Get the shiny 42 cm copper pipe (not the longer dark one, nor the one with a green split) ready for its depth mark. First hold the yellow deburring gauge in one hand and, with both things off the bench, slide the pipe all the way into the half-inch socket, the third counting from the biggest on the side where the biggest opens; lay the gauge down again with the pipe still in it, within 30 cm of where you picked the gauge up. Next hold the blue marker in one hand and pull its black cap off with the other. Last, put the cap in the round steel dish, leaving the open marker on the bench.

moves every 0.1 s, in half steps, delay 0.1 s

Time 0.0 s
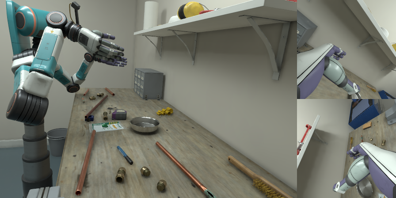C513 R473500448584511554545543422093t515490622i521603619m504605623r487605619l472601598e411554403 L454522581558510419419498442093t515510622i521397619m504395623r487394619l472399598e360578636

hold
Rm500499500
Ri498500500m500485501r500493502l500498501
Ri496500500m500461494r500464501l501481507
Ri495500500m501442477r501441485l504457503
Rm502447465r503437465l509439482
Rm502468470r505459461l509450468
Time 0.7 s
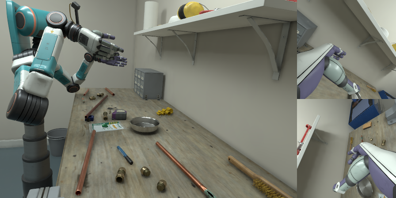C513 R473500448584511554545543422071t515490622i517603619m505549605r488549609l475561603e411554403 L454522581558510419419498442093t515510622i521397619m504395623r487394619l472399598e360578636

Ri499500500r503483470
Rm501497493r501497490l503491483
Rm500499497r500499493l502498494
R500504496497498501500t500504500i500497501l501499497 L506502499506502499500t500496500i500503501m500504500r500504500l500502501
R502510489492494502500t500507500i500494502 L514508497511506498500t500495500i500504501m500505500r500505500l500503502
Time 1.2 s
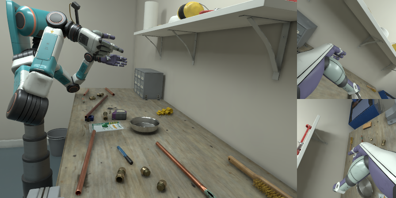C513 R473501448583512554545543422064t515491622i516603619m506537587r491532580l482532572e411555403 L455522581557512419418500442093t515509622i521397619m504396623r487395620l472399599e360578636

R504518483485490505500t500510500i499491503e487526501 L523514494518508495500m500505500r500505500
R504524476480486506500t500511500i499490503e475526498 L532518492526512493500t500496500i500503501m500504500r500504500
R503526473478482505500t500511496i499489497e473530501 L535520490529514492500i500501500m500503500l500502501
R503528473475482505500t500512489i500489491 L535520490530514491500
R503532473475482505500t500510487i501489486 L538522489532514492500i500501500
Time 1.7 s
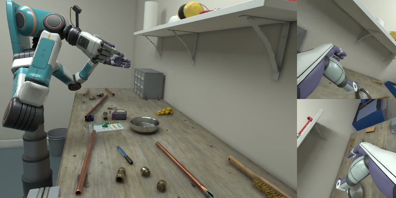C513 R474508442574526562554530422039t515508618i515587619m506536587r491532578l481532571e406563404 L463528579549527417413518454087t515503622i521401620m504402623r488402620l472403601e364573638

R502534475475482505500t501509488i502490486 L538524489532514492500i500500501
R501534477474482507500t501508492i502490491 L538522489532514492500t500498500i500502501
R498534477474482507500t501509495i501490496 L538522489532514492500t500499500i500501501
R497538479474482507500t501508497i500495499 L536522488532514492500
R496540481475482505500t501511497i501492497m500499498r500499498l501500498 L536522488532514492500
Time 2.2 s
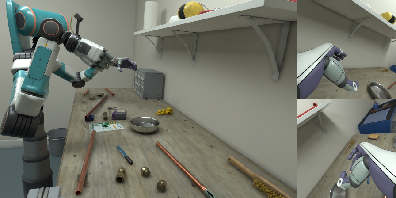C513 R473519435560546565567515427018t517521605i517572605m506536587r491532578l481532571e402570406 L474535576540549423410535475085t515502622i521403621m504402623r488402620l472403601e372568639

R490538482473482504500t500500499i500499500m501500500r500500499l501500500 L536520488532512492500
R489538484472482506500t500501499i500498500m500500501 L536520485532512492500
R491542487474482507500t500504498i501494498m500501500r500500499l501500500e472510496 L538524486532514492500
R490544489474484507500t501516494i503483492m500499496r500499496l501499497e459506490 L540524486532514492500
R486542489475484505500t500500501i500500501m500501500r500499500l500500501e460506491 L538522486532514492500
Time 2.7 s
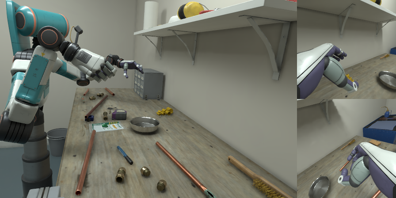C513 R470531431547565560578502437005t517530602i518564602m506536585r491531577l482532569e394574406 L485542572535567435411546500085t515502622i521403621m504402623r488402620l472403601e383563636

R485542490475482505500t500496502i499506503m500500501r500500501e468510498 L538522486532514492500
R488542492474482507500 L536524488532514492500
R488540492474482507500 L536522488532514492500
R488542492477482506500m500500501 L535522487532514492500
R488542492477482506500 L535522487532514492500
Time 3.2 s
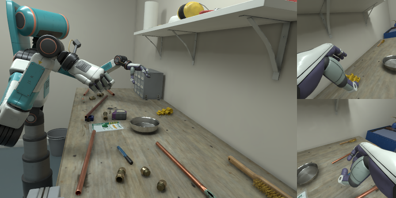C513 R466543428533581549588493452012t517526604i518569605m506536586r491531578l482532571e387577406 L495550569533582453417549527085t515502622i521403621m504402623r488402620l472403601e394559631

R489542491474482507500 L536524485532514492500
R489542491474482507500 L538524486530514491500
R489542491474482507500 L536524488530514491500
R489540491475482505500 L535524487532514492500
R490540489475482505500 L536524485532514492500
